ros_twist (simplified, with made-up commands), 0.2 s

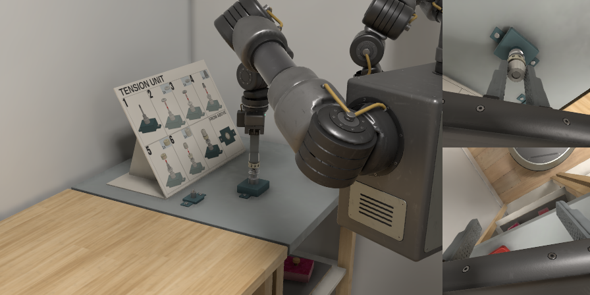R 306 -124 191, -10 -10 -99, -10 99 -9, 110. L 583 -9 97, 0 0 -100, -75 66 0, 25. Camera -559 951 637, 76 -57 -33, -60 -80 1

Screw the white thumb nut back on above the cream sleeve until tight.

right_twist: {linear: {x: 0.000, y: 0.000, z: 0.000}, angular: {x: 0.00, y: 0.00, z: 0.00}}
right_gripper: {position: 0.110}
left_twist: {linear: {x: 0.000, y: 0.000, z: 0.000}, angular: {x: 0.00, y: 0.00, z: -1.95}}
left_gripper: {position: 0.040}
